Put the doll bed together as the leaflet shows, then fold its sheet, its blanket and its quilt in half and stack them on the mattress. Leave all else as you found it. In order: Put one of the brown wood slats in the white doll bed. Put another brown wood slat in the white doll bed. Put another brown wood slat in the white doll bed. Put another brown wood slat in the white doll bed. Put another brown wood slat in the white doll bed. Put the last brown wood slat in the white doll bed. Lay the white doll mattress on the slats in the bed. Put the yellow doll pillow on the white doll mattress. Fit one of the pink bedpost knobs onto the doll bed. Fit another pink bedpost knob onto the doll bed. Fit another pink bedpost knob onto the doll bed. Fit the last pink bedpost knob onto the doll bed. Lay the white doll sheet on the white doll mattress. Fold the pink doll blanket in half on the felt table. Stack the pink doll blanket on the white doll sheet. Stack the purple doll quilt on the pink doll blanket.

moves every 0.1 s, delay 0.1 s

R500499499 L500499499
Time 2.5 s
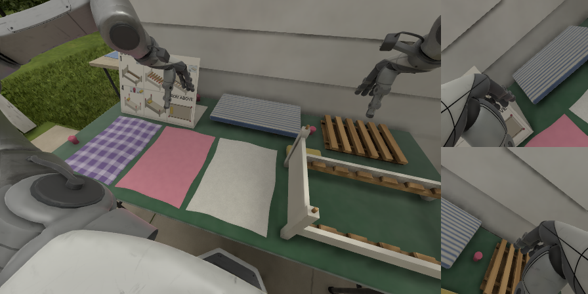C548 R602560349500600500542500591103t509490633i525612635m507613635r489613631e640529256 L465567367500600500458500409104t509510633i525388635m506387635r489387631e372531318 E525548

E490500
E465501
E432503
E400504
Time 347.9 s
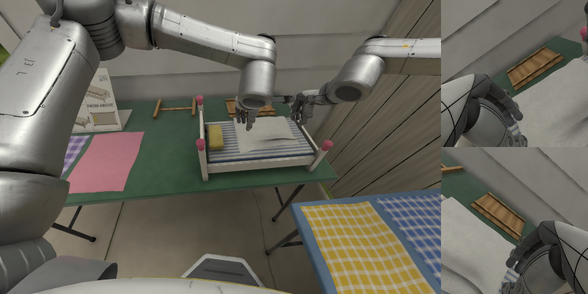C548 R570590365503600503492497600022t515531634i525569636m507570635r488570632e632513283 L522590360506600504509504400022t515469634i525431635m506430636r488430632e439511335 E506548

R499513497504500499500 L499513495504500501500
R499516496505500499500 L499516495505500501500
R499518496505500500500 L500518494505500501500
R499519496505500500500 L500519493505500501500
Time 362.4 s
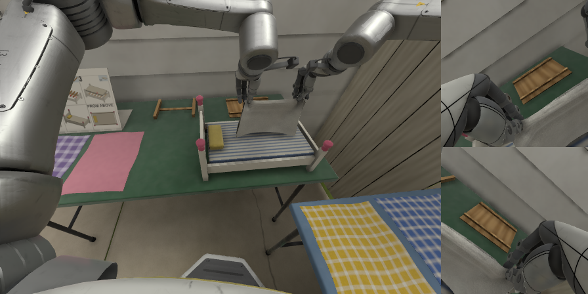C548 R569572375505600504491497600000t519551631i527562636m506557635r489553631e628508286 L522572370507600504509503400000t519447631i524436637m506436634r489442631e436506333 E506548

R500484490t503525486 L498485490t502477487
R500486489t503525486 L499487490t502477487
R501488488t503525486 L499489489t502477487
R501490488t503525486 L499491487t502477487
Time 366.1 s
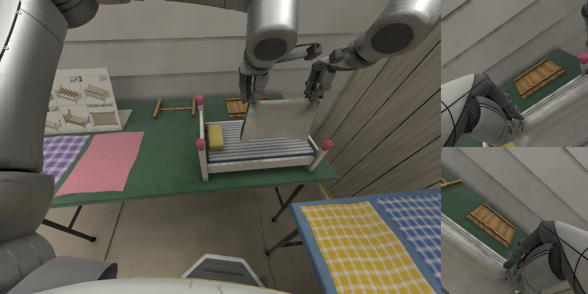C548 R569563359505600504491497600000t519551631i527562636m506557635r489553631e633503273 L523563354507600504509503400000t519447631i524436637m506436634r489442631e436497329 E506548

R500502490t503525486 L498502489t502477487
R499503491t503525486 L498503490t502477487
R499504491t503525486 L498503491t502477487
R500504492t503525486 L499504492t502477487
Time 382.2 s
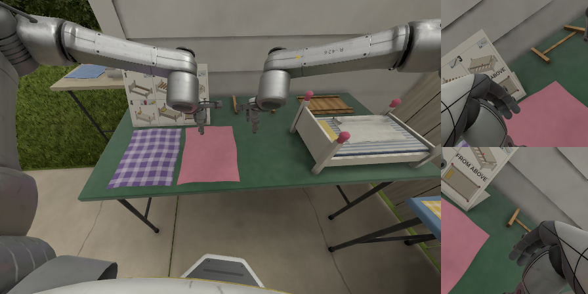C548 R528601372507600503494497600050t513518634i525584636m506584635r489585632e602515313 L479600368506600504505503400050t513482634i525416636m506416636r488415631e399516326 E506548

R473525501 L473525503
R475525501 L475527503
R476525501 L476527503
R480524501 L480526502
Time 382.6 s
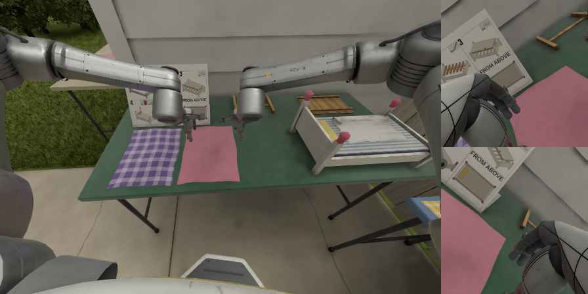C548 R516613373507600503495497600050t513518634i525584636m506584635r489585632e590522320 L467611369506600503505503400050t513482634i525416636m506416636r488415631e390521323 E506548

R484524500500500500500 L484526501
R489523499 L490524501
R494522499 L496522500
R498519500 L500521500
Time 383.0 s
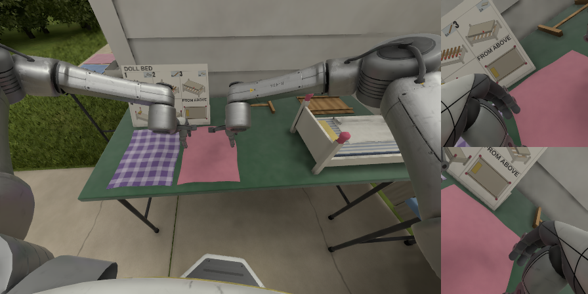C548 R510622373507600503495498600050t513518634i525584636m506584635r489585632e582530325 L461622370506600503505503400050t513482634i525416636m506416636r488415631e387528322 E506548

R500518499 L501519499
R501516499 L502516499
R501513498 L502514499
R501511498 L502511499
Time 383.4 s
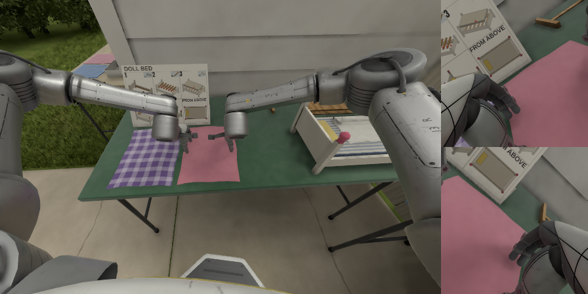C548 R509632373507600503495497600050t513518634i525584636m506584635r489585632e580536326 L461631371506600503505503400050t513482634i525416636m506416636r488415631e388534323 E506548

R500508499 L501509499
R500506499 L501507499
R501506499 L501505499e504503503
R501505499 L501504499e504501503
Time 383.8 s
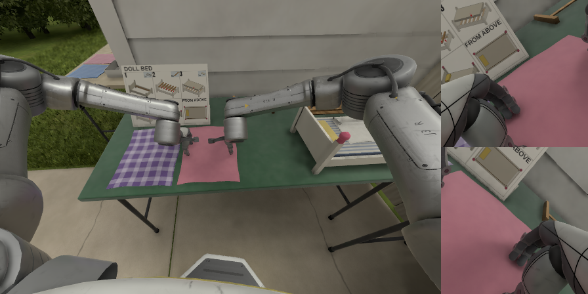C548 R509635373507600503495497600050t513518634i525584636m506584635r489585632e579539326 L461636371506600503505503400050t513482634i525416636m506416636r488415631e389537325 E506548

R501503499 L501503499
L500503498
R501504499 L500503499
hold
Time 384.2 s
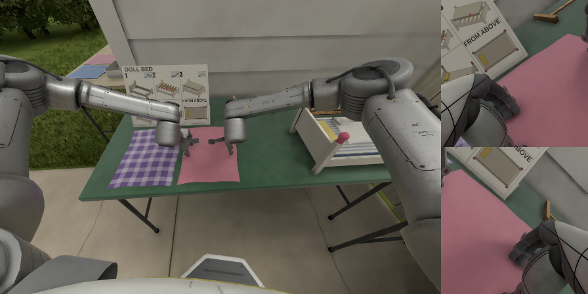C548 R509636374507600503495497600050t513518634i525584636m506584635r489585632e578540327 L461637371506600503505503400050t513481634i525416636m506416636r488415631e389538326 E506548

L501503499
Lt500501501
hold
Rt500501500i500498500m500498500r500498500 Lt500500501i500502500m500502500r500502500
R501504497t501505500i500494500m500495500r500494500 L501503498t501497500i500506500m500506500r500505500
R501504496t501508500i500491500m500492500r500491500 L501503496t501493500i500509500m500509500r500508500
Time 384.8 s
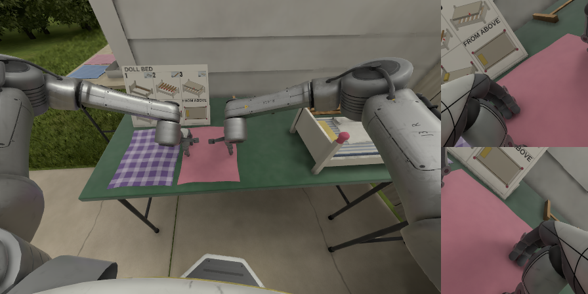C548 R509636374507600502495498600049t513518634i525584636m506583635r489584632e579540327 L461636371506600503505503400049t513481634i525417636m506416636r488415631e389537326 E506548

R501504494t502511500i500489500m500490500r500490500 L501503494t502490500i500506500m500510500r500510500
R501504493t502511500i500494499m500495500r500494500 L501503493t502490500i500506500m500506500r500505500
R501504493t501504500i500493499m500495500r500496500 L502503493t501496500i500505500m500506500r500505500
R501504494t501504500 L502503494t501496500
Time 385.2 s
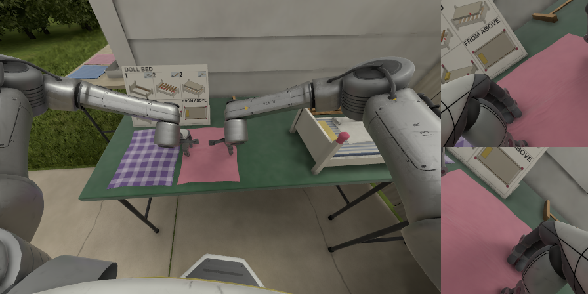C548 R509636372507600503495497600033t514525634i525575636m506573635r489573632e579540327 L461636369506600503505503400032t515474634i525426636m506425636r489425631e389538326 E506548

R501504494t500503500 L502503494t500493499i500505499m500505499r500506500
R500504493t500499500i499500500r500499500 L502504493t502480494i499512496m500509497r500507500
Rt501511497i499492498m500496498r500496500 Lt503474491i498516495m500512496r500506500
Rt502522493i498483496m500492497r500494500 L501502497t501483494i499509497m500506498r500504500
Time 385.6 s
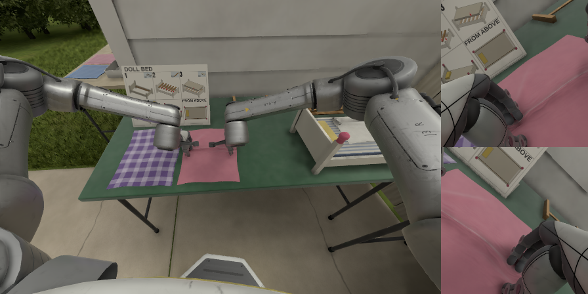C548 R509636370507600503495497600026t515531634i525575636m506571635r489571632e579540327 L461637367506600504505503400018t516466633i525433634m506430635r489432631e389538325 E506548

Rt502524492i499481495m500492497 Lt497515505i501490503m500496502r500495500
Rt500513496i499484496m500495499 Lt496522507i501487504m500494503
Rt498500501i500496499m500497500r500497500 Lt497516505i501491503m500493503
Rt498496502i500498500m500498501r500497500 Lt498510502i500498500
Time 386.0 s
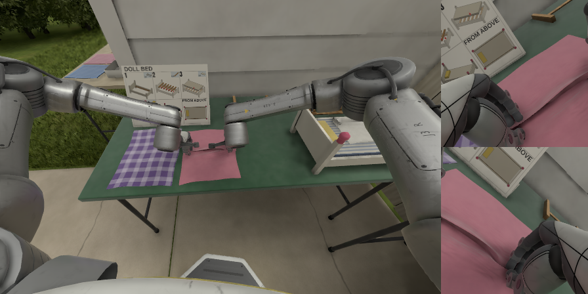C548 R509637369507600504495496600000t519548629i524563633m506565633r489566632e579540326 L462637367506600504505504400013t517461633i525431635m506433634r489430631e389538325 E506548

Rt498493503r500496500 Lt498510502m500494502
Rt498492503i500500501r500497500 Lt498511502
Rt498497501i500498500m500498500r500497500 Lt499505501i500502500m500499501r500502500
Rt500511496i499492498m500495499 Lt500499501i500504500m500504500r500505500
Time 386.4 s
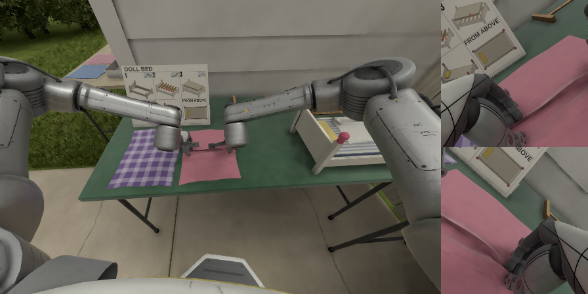C548 R509637369507600504495496600004t517543632i524563634m506563634r489561632e579540327 L462637367506600504505504400019t516464633i525430635m506430635r489429631e389538325 E506548

Rt502523490i498485495m500492497 Li500504500r500505500
Rt502523489i498484493m499491496 Lt500498501i500504500m500505500r500505500
Rt502521490i498484493r500498500 Lt501497500i500504500m500505500r500505500
Rt502521490i498483493m499492497 Lt501496500i500504500m500505500r500505500
